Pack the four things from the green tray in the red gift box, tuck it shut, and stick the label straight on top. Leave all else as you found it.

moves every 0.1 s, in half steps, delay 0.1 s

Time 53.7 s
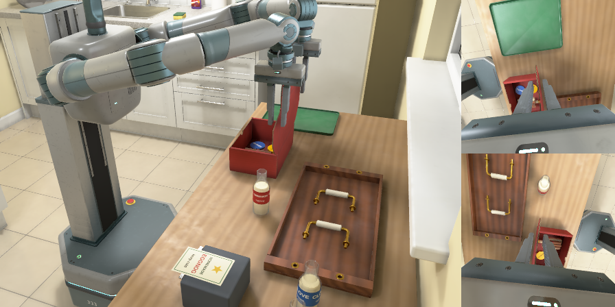C530 R531631510500600500406500533011e451575482 L554631573500600499594500467024e510580645

hold
hold
R496498501500504500500 L496500501502498499500
R495498503500516500500 L494500502502484499500e498496492
R491498504500532500500 L490500503502468499500
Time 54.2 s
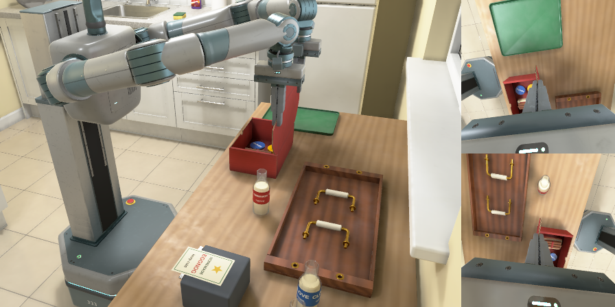C530 R531631510500600500406500534002e451575481 L554631573500600499595500468002e510580645

R489498507500544500500 L486500504502456499500
R487498507500548500500 L486500502502452499500
R488498509501550502500 L486500502502450499500
R488498509501550502500 L486498502502448499500
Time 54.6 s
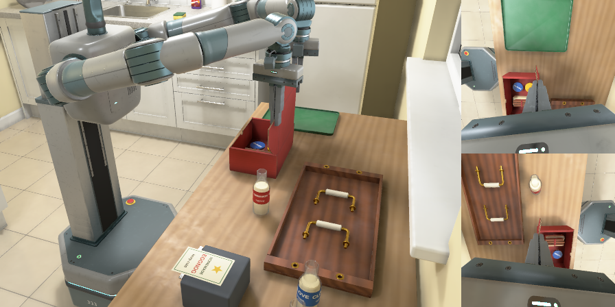C530 R530631510501600500416500555002e450574480 L552631573500600499599500490002e510579647

R488498509501552502500 L485498500502448499500
R488498511501552502500e500490508 L485498500502448499500e498492494
R488498511501552502500 L485498498502448499500e497492495
R490498511501552502500 L487498497501448502500e498494492
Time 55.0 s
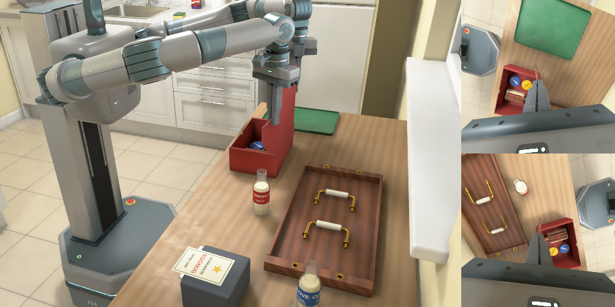C530 R529631512500600500433500574002e449573480 L550631573500600499599500515002e510578648

R491498513498552501500 L487500497500448500500e498494494
R491498513498550501500 L486500495500450500500
R493498514500550500500 L486500495500450500500
R493498514501550502500 L488500495500450500500
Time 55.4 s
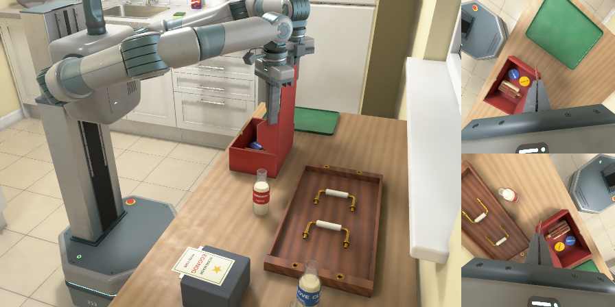C530 R527631513500600500460500592002e448570480 L548631572500600500589500546002e509576648

R495498514501552502500 L488498493501448502500
R495498514501552502500 L488498493501448502500
R498498515500550500500 L490500492500448500500
R498498515500550500500 L488500493500450500500e497492488
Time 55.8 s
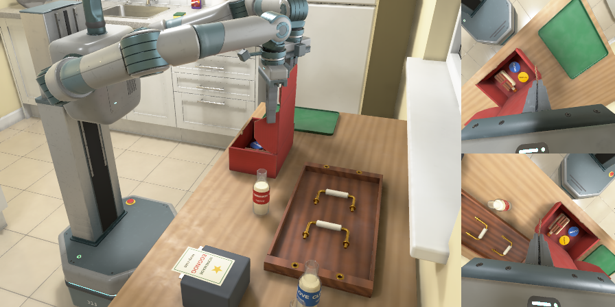C530 R527631515500600500488500599002e449569481 L547631571500600500572500569002e509576647

R494500516499550496500 L486500493499450496500
R492500517498550494500 L484502494496450493500
R490502517497550490500 L482502494496450491500
R488502518499548488500 L482502494493450489500
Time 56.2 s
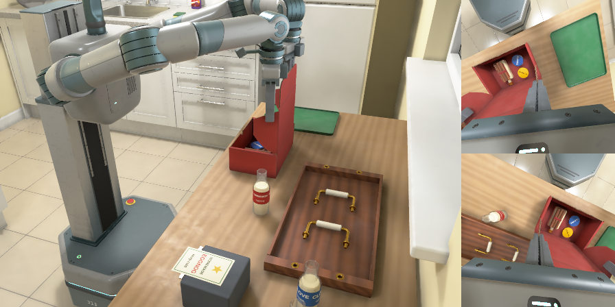C530 R527631517502600499512500599002e448567482 L545631570502600499553499585002e509574648

R484504519498546484500 L479504497490454486500
R478508520496542476500 L473508501488458478500
R470512520493532467500 L466512505484468469500
R464518520489520459500e447466464 L459518511482480461500e490482565
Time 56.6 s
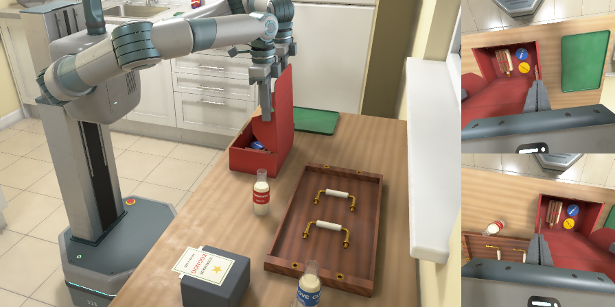C530 R524632520513599495541499591002e442562477 L542632569513599496526501597002e508571655

R459524517486510454500e446468466 L458524513482490455500
R457528517486504452500e452472473 L456526515482496455500
R456530515484500455500 L456530515484498455500
R458534515484500455500 L458532515484500455500
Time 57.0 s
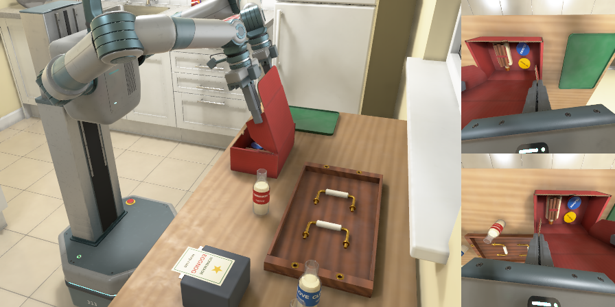C530 R518636523538591486545495589002e433557472 L535636571539591487521506598002e506569666

R460538512484500455500 L462536514484500455500
R464540511484500455500 L464538513484500455500
R466542511484500455500 L468540512484498455500
R471544509484500455500 L471542509484498455500
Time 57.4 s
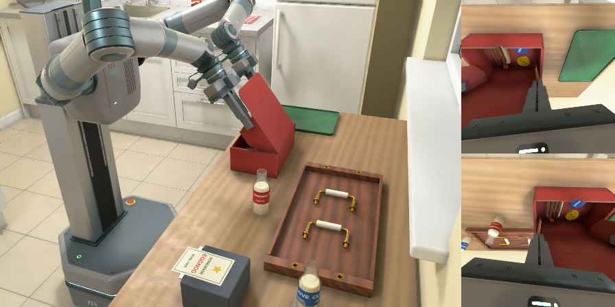C530 R513641525559578479543492590002e432557472 L530642573559578479523508597002e506571669

R473546509484502453500e565564518 L475544508484498455500
R477548508486502454500e573576527 L479546507484500455500
R481550505486502452500e581590535 L483548506484500455500
R485548504485500456500 L485546506487500456500
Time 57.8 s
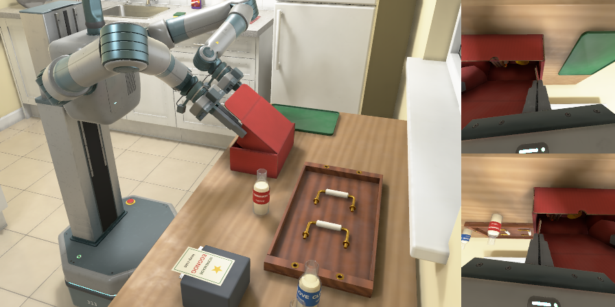C530 R509648526577557473540489591002e441565474 L526649575577557473526511596002e510580663

R487536499477494473500 L489532507501506465500e513552445
R490520494469488492520 L496516507518510475520e503508462
R492506494474490503500 L498504507521510486500
L497498505515506494500
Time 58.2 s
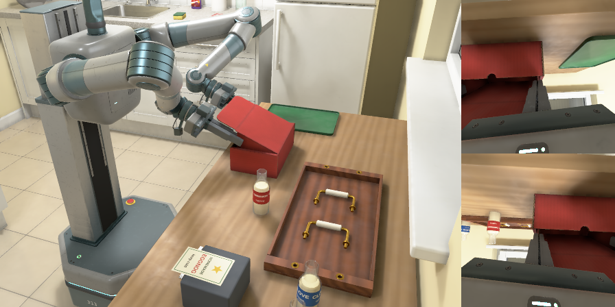C530 R507655526587538469536493593011e451577481 L524655576587538469531507595004e513590654

hold
hold
hold
hold
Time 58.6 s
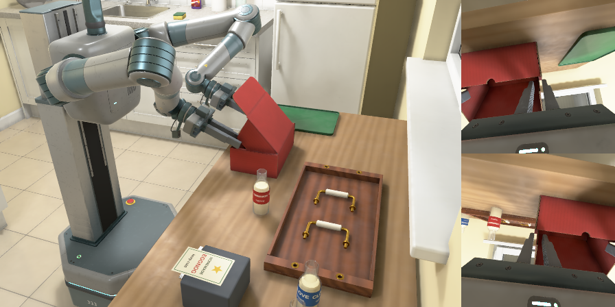C530 R507655526587538469533500594022e452575482 L524655576587538469533500594022e512588653

hold
R495498503504500515500 L494496502506500515500
R489496507509500529500e464452480 L489496505510500530500
R482494509514500540500e450436474 L482492509515500542500
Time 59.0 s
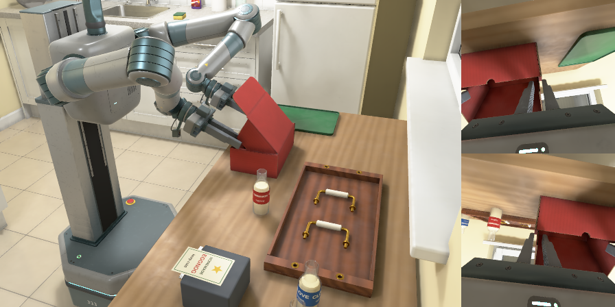C530 R506655526585544470534501594022e450573481 L524655576585544470533499594022e512585656

R474492513518500545500e442428474 L474490513516500545500
R465490515518500547500 L465488515516500547500
R458486515516498545500 L459484519514500548497
R450472505509492541500 L466468529506500548500e469446580
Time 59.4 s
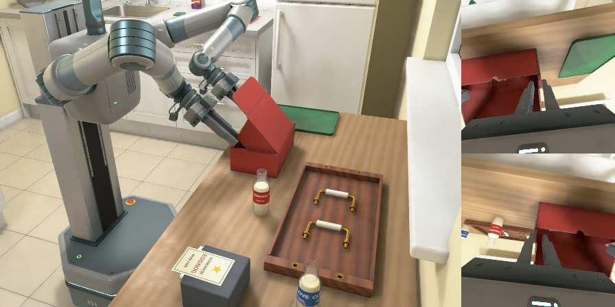C530 R502654528571566474533501594022e440561477 L520654579571566476533499594019e508575664

R445456487499486535500 L480448542496498547496
R447442470486476524500 L502424555484498543500
R455434462477470516500e408438470 L518410561476496541496
R469432467472466511500e417440482 L539408556471498540500
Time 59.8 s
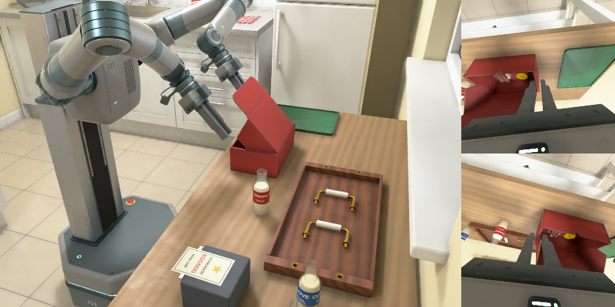C530 R494646524562576478522510597022e427551471 L519644587552581472531512594011e501569686

R481432476470464510500e429442498 L555418544471502540500
R491434490470464510500e445446510 L574436524474506542500
R498436501470464510500e456448520 L590454506476512541497
R504436507469464508500 L604474486478516541500
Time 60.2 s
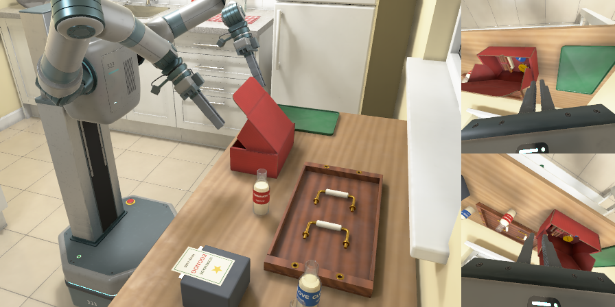C530 R491635522562575478501527596022e416541472 L529633592532586459527533590005e495574703

R505438511469464508500 L610486471479520540500
R506440515469464508500 L612496463481522538500
R509442518470466510500 L612498461483524537494
R510448522471468509500e485462537 L605500458482522536500
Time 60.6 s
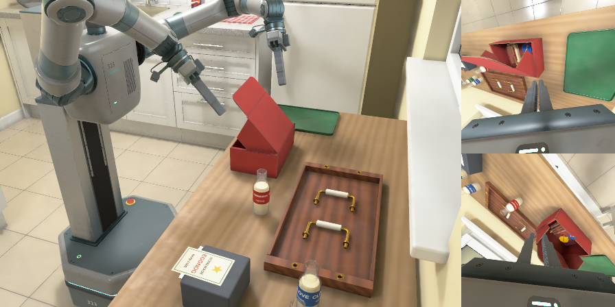C530 R493627524563574478483541590022e412536475 L546631588509585449528547584000e499580699

R508454525473470509500e491466537 L599502458484520533500
R509460529473470507500e497470538 L582512448483518529500
R511464536471466508500e505472542 L562530426482516527500
R516468545471466509500 L534550407481514523500
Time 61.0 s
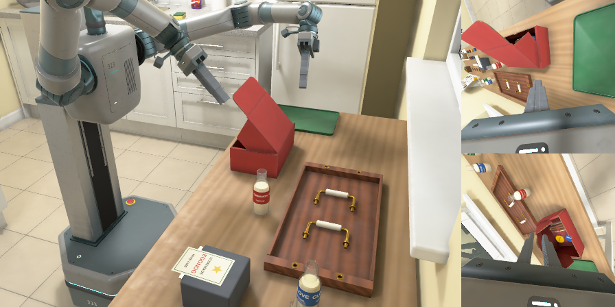C530 R495619529563574477464555576022e410528483 L563633579484579440526562574000e510591676

R518472553470464510500 L504568394484510519500
R520480563470464510500 L478576390487506512500e517562415
R522486571470464510500 L463580390487504507500e510560435
R524492576470464510500 L455580392487502505500e508560444
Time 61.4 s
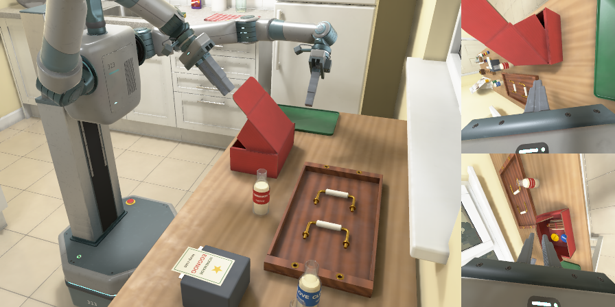C530 R498615538564573477447564556022e413524492 L562645562474571435524570567000e514601660

R527496582470464510500 L456580394487502507500e505566441
R527498580470466512500e536494553 L458574401489502507500e503562439
R525500574474468511500e541496572 L464562416491502504500e500554444
R519498559479474507500e533498557 L471546437493502504500e499540457
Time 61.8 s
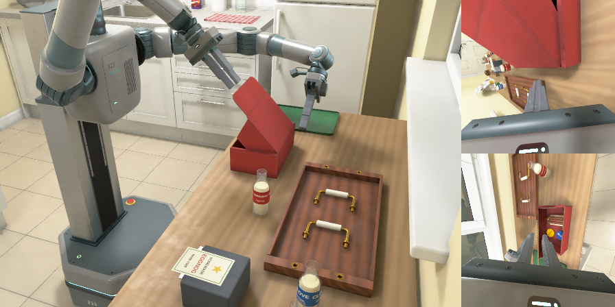C530 R503615551564574477434567533022e420523504 L556657545470566431522575562000e515611652

R512496538486484504500 L482524461
R503498518
hold
hold
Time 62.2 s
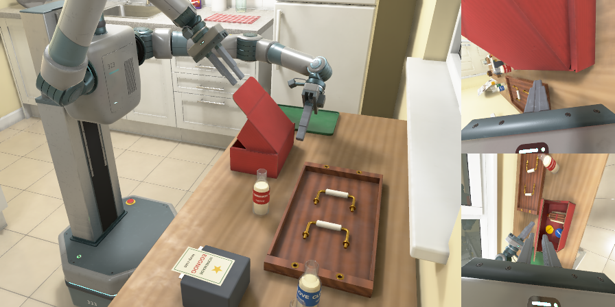C530 R505615556564573477431568524022e422522510 L554661541469564430522577561000e515613649

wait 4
R498498499
hold
hold
R508512492 L481508497
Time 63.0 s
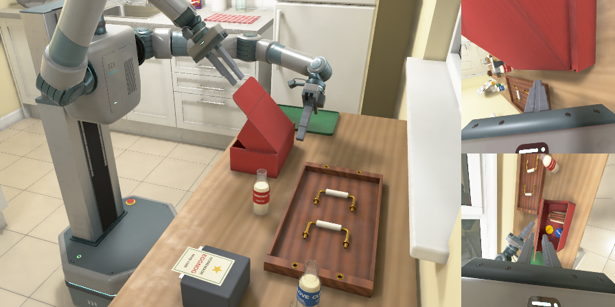C530 R505615556564573477431568525022e422522509 L554661541469564430522577561000e515613649

R517526487499500498497 L465518493
R525536483 L454528489
R525534485499500498497 L456526489
R518522491499500498500 L467518492
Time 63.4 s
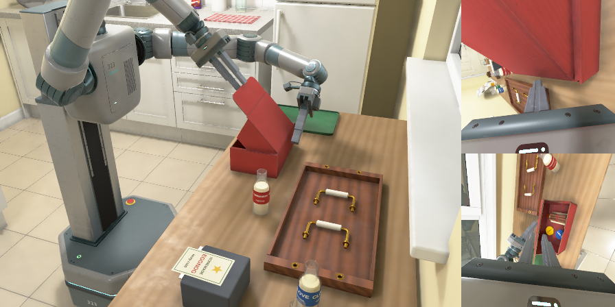C530 R508620554564573477431568524016e426525508 L548664539469564430522576561000e515615652

R507512496499500498497
R499504498
R498500499500500500497
hold
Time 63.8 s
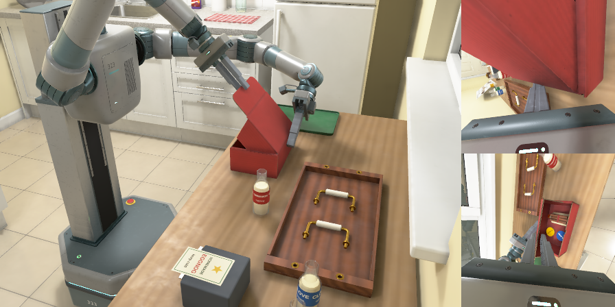C530 R509622553565573477432569524010e428526508 L546666539469564430522576561000e515616653

R498498499500500500497 L498498499
hold
R498498499499500496497
R498502499494500485500 L498498501499500498500
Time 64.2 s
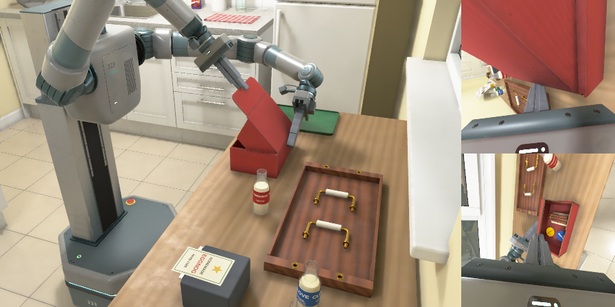C530 R510622553565572477432569524002e428526508 L546666539469564430522577561000e514616653

R498504499488500470500
R496510499485500458500e528502561 L498498501
R496512501482502453500
R496514501481502451507
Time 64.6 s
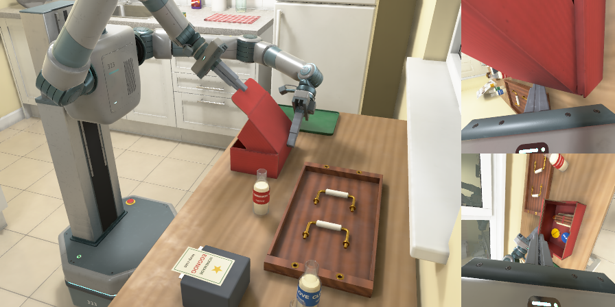C530 R509623553577557472446582519002e431526516 L546666539470564430522576560000e514616653

R498514501481502451500
R501514498481500451500
R503516497481500451507
R505516497481500449500e587578604
